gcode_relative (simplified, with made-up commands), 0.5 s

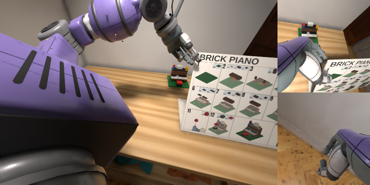R 454 -490 327, 0 0 -100, 76 -65 1, 7, tips 17 31 107, 18 63 108, 6 44 74, -10 40 66. L 524 285 243, 35 -74 -57, -60 -64 48, 40, tips 15 -20 124, 24 -74 125, 6 -75 125, -10 -40 66. Base. Head 60 40. Camera 171 74 391, 38 66 -64, 87 -50 0

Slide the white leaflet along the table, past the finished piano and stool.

T1 G91 G1 X0.0 Y0.0 Z0.0 A0.0 B0.0 C0.0 S6.5
T2 G91 G1 X9.4 Y-18.9 Z-14.1 A0.0 B0.0 C0.0 S40.0
